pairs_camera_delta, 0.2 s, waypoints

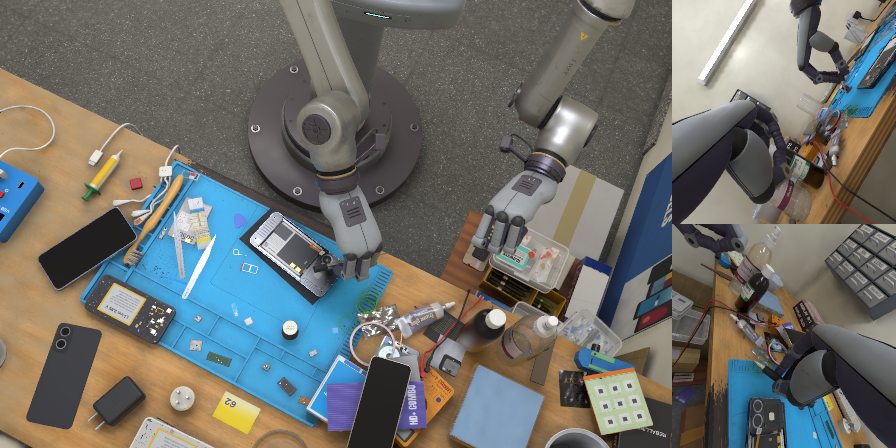R 26 58 1130, -14 54 83, 45 78 -43, 5, tips 17 40 137, 23 62 138, 6 61 137, -12 58 134. L 252 55 1120, -19 91 38, 61 -20 77, 0, tips 16 -44 111, 23 -54 111, 5 -32 85, -11 -28 75. Camera 1154, 7 -37 -93

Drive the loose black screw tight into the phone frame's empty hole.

R: position x=-3 y=-6 z=-8 rotation rx=-2.4 ry=-3.4 rz=-6.3 grip=-5 thumb thumb_x=+2 thumb_y=+34 thumb_z=-16 index index_x=-2 index_y=-21 index_z=-10 middle middle_x=+0 middle_y=-9 middle_z=-5 ring ring_x=+0 ring_y=-4 ring_z=-2 | L: position x=+0 y=+0 z=+0 grip=+1 thumb thumb_x=+1 thumb_y=-4 thumb_z=-2 index index_x=+0 index_y=+4 index_z=-2 middle middle_x=+0 middle_y=+1 middle_z=-5 ring ring_x=+0 ring_y=+0 ring_z=-5
